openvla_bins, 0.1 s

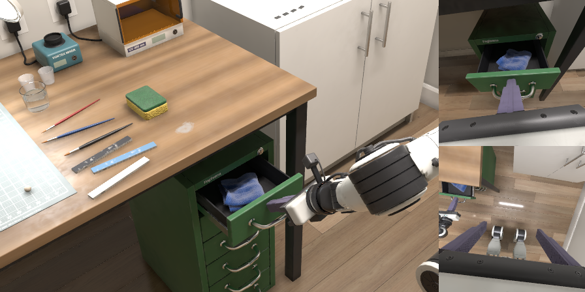R 438 -376 1161, 7 78 62, 79 -43 44, 128. L 128 142 1252, -47 18 86, 73 -47 50, 0. Camera 1478, -7 -78 -62

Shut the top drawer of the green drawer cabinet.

128 128 128 128 128 128 255 119 122 137 128 128 128 1
